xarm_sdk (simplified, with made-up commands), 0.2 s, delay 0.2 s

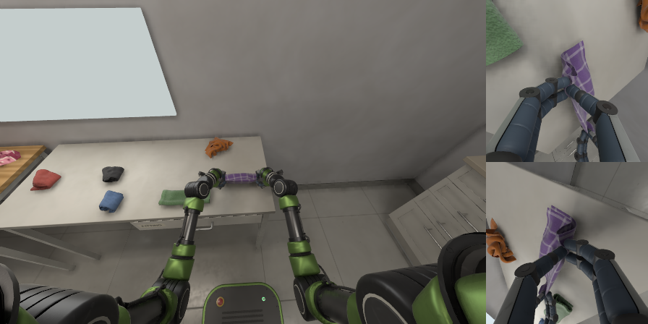R 622 -115 864, 44 22 -87, -78 -39 -50, 0, tips 0 -8 146, 12 4 146, -12 4 146. L 627 78 865, 44 -24 -87, 76 -42 50, 0, tips 0 7 146, 12 -5 147, -12 -4 147. Base. Head -3 49. Camera 111 -4 1600, 66 -3 -75, -5 -100 0
right.set_servo_cartesian([621.7, -115.0, 864.5, -150.3, -0.1, -63.4])
right.set_gripper_position(0)
right.move_thumb(0.0, -8.3, 145.5)
right.move_index(11.5, 4.1, 146.5)
right.move_middle(-11.5, 3.8, 146.4)
left.set_servo_cartesian([626.7, 77.7, 865.2, 150.3, 0.0, 61.3])
left.set_gripper_position(0)
left.move_thumb(0.0, 7.0, 145.9)
left.move_index(11.5, -4.7, 147.1)
left.move_middle(-11.5, -4.5, 146.9)
base.move(0.0, 0.0, 0.0)
head.move(-2.8, 48.7)

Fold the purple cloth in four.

right.set_servo_cartesian([591.4, -114.7, 841.1, -142.1, 0.1, -63.4])
right.move_thumb(0.0, 4.7, 139.6)
right.move_index(11.5, -5.0, 142.4)
right.move_middle(-11.5, -5.1, 142.5)
left.set_servo_cartesian([595.9, 78.5, 841.4, 142.3, -0.1, 61.3])
left.move_thumb(0.0, -7.4, 139.2)
left.move_index(11.5, 5.5, 141.8)
left.move_middle(-11.5, 6.4, 141.9)
base.move(-0.1, 0.1, 0.0)
head.move(-2.9, 48.8)
